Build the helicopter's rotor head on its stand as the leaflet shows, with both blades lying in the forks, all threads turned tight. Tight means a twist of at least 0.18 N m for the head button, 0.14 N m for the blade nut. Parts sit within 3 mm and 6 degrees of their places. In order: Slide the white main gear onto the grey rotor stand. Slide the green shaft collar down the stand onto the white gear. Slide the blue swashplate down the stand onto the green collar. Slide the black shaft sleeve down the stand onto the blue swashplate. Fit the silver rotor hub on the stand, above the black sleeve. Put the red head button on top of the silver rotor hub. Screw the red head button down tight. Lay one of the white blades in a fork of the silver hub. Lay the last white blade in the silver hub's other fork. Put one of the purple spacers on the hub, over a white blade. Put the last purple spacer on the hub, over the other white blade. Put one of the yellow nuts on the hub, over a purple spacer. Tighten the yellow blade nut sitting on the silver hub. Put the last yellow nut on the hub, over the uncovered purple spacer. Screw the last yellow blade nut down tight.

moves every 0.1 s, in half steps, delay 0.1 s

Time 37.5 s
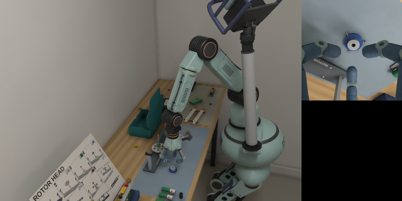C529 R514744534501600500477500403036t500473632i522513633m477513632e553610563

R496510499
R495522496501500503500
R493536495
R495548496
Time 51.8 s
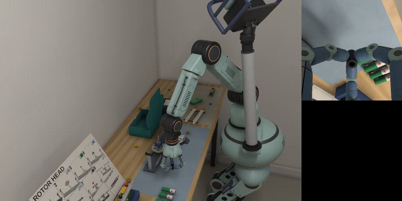C529 R511737517500600499503499400011t500487631i511506632m488507632e555610556

R466452626503536499500
R464450625502538501500
R468452622503538499500
R469458612503536499500
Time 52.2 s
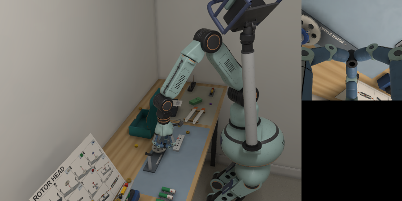C529 R503726545500600499476499403011t500487631i511506632m488507632e560603572

R473468597502532501500
R479490575502524501500
R484510554502516501500
R491522531502510501500
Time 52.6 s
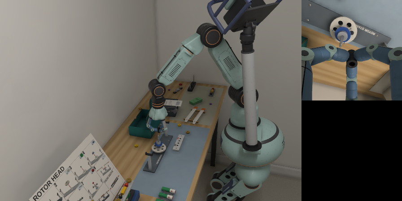C529 R498720566500600500454500411011t500487631i511506632m488507632e562601581

R496522511
R499514502
hold
hold
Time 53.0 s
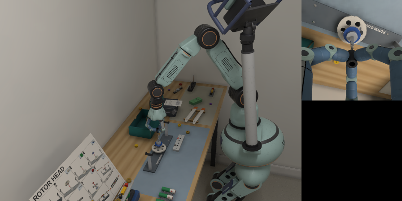C529 R496724570500600500450500413011t500487631i512506632m488507632e559602582

hold
R500502500
R500506500
R500510500
R500510500
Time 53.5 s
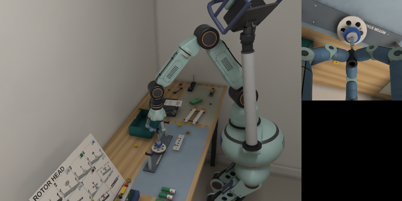C529 R496724570500600500450500413011t500487631i512506632m488507632e559603582

R500510500
R500512500
R500512500
R500512500
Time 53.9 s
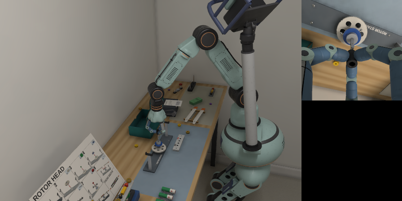C529 R496727570500600500450500413011t500487631i512506632m488507632e557603582

R500512500
R500510500t500504498i491496494m510496493
R500510500
R500512500
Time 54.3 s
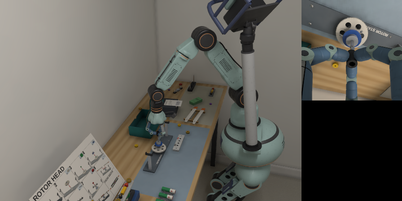C529 R496729570500600500450500413011t500487632i512506632m488507632e556604581

R500512500
R499512502
R499512502
R499512502
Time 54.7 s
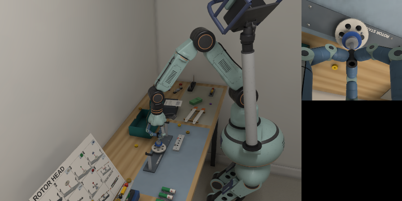C529 R496732570500600500450500413011t500487632i512506632m488507631e554606581

R499512502
R500510500
R500512500
R499512502
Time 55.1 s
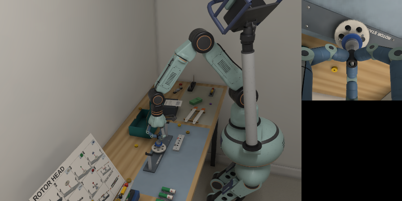C529 R496734570500600500450500413011t500487632i512506632m488507631e553607581

R499512502
R499510502
R499510502i490497494m509496494
R500512500
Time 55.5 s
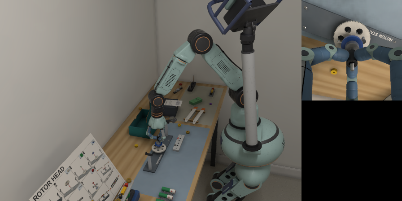C529 R496737570500600500450500413011t500487632i512506632m488507631e552608581

R500512500
R499510502
R499506502
hold
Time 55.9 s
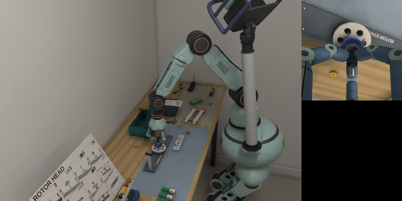C529 R496739570500600500450500413011t500487632i512506632m488507631e550609581

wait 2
Rt500502499i494498497m504497497
R500498500t500501500i499500500m501500500
R500490500t500498500i502501500m498501500
R499482502t500496500i504502500m497502500
